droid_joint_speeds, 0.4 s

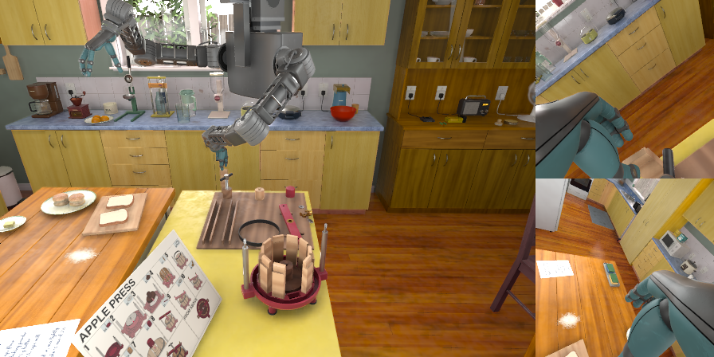R joints 92 43 -63 97 -115 94 -133, 602 -198 1525, 0 0 -100, 100 0 0, 96, tips 15 -12 123, 21 106 124, 4 106 125, -13 107 122. L joints 55 3 -113 96 80 -47 -51, 135 -138 1021, 0 1 -100, 80 61 1, 31, tips 15 -24 124, 24 -70 125, 7 -70 125, -10 -40 66. Torso joints 738. Base. Camera 1124 1054 1692, -67 -60 -44, -67 74 0

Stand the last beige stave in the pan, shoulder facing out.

[0.00, 0.00, 0.00, 0.00, 0.00, 0.00, 0.00, 0.00, 0.000, 0.000, 0.000, 0.000, 0.000, 0.000, 0.000, 0.000, 0.000, 0.000, 0.000, 0.000, -0.14, -0.04, -0.06, -0.22, -0.02, 0.07, -0.18, 0.67, 0.000, 0.000, 0.000, 0.000, 0.000, 0.000, 0.000, 0.000, 0.000, 0.000, 0.000, 0.000, 0.000, 0.000, 0.000, 0.000]
